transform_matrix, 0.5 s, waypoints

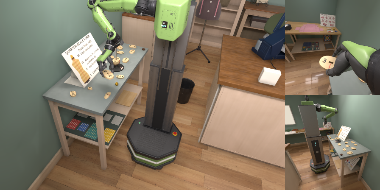R 361 -280 1092, 25 33 -91, 85 -52 5, 34, tips 16 13 125, 15 79 125, 6 44 63, -10 43 56. Base. Camera 1306 233 1811, -74 -22 -64, -33 94 6
matrix: 0.455 0.854 0.254 0.361 0.788 -0.519 0.333 -0.280 0.416 0.048 -0.908 1.092; gripper: 0.034; thumb: 0.016 0.013 0.125; index: 0.015 0.079 0.125; middle: 0.006 0.044 0.063; ring: -0.010 0.043 0.056
base: 0.000 0.000 0.000

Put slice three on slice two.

matrix: 0.455 0.854 0.252 0.361 0.788 -0.518 0.334 -0.280 0.416 0.046 -0.908 1.092; gripper: 0.019; thumb: 0.017 0.026 0.123; index: 0.016 0.068 0.124; ring: -0.010 0.042 0.057
base: -0.054 0.000 0.000
